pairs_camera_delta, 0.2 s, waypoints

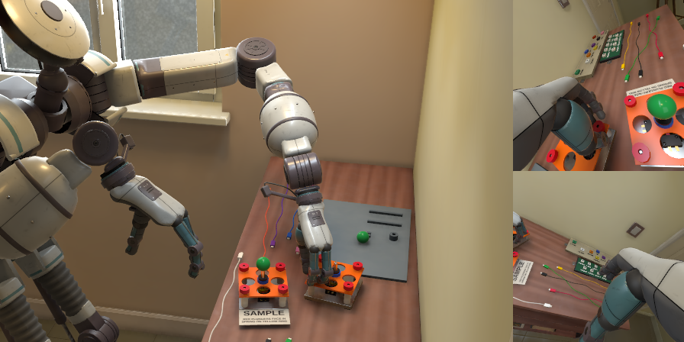R -177 162 1321, -1 89 45, 92 19 -35, 119, tips 21 -14 152, 30 130 154, 6 130 155. L 135 250 1697, -2 90 44, -38 -41 83, 25, tips 22 -36 153, 35 -82 155, 8 -81 154. Base. Camera 1059, 1 -89 -45

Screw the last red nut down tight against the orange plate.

R: position x=+0 y=+0 z=+1 | L: position x=-2 y=+1 z=+2 rotation rx=-1.3 ry=-24.2 rz=-14.8 grip=+1 thumb thumb_x=+0 thumb_y=+1 thumb_z=+0 index index_x=+0 index_y=+0 index_z=+0 middle middle_x=+0 middle_y=-1 middle_z=+0 | base forward=+0 left=+0 turn_left=+0.0
